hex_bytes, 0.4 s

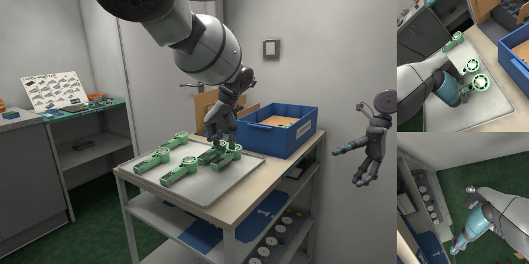R 505 449 810, -81 58 -11, 58 81 -9, 119, tips 21 -14 152, 30 130 154, 6 130 155. L 70 339 816, 19 97 -16, 77 -25 -59, 17, tips 21 -32 153, 23 -85 155, 8 -55 93. Base. Camera 1237, -2 33 94, 100 7 0

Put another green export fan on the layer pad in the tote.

8008008008008008000008008008008008008008008008007FC7F8831800800800DAB800800800800800800800800800800800800
